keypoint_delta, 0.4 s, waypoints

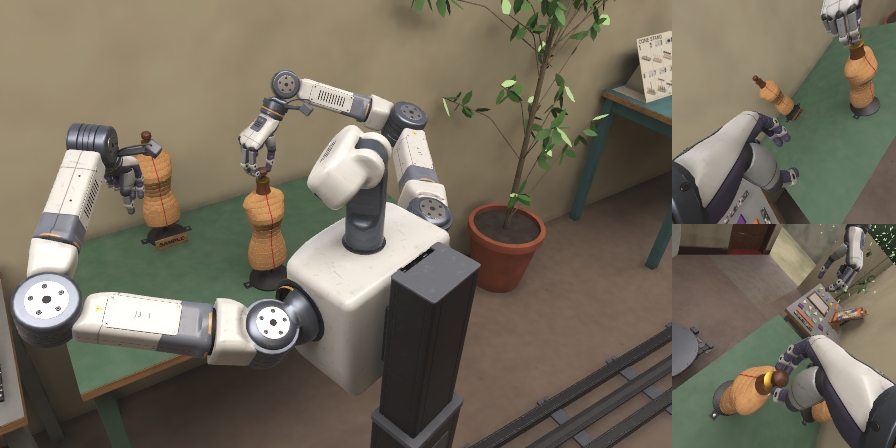R -182 744 1249, 1 100 0, -71 1 -70, 23, tips 15 27 125, 24 65 126, 7 64 126, -10 40 66, -21 39 59. L -431 687 1019, 0 100 0, 10 0 -100, 41, tips 15 -19 124, 24 -75 126, 7 -75 125, -10 -41 66, -21 -39 60. Base. Camera 1889, 1 59 81, 100 -1 0

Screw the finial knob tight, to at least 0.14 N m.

R503499500492500467502499532t502516495i498490497m499493496r500500496l501501497 L501499500500501501500501501t500500500i500500500r500500500l500500500
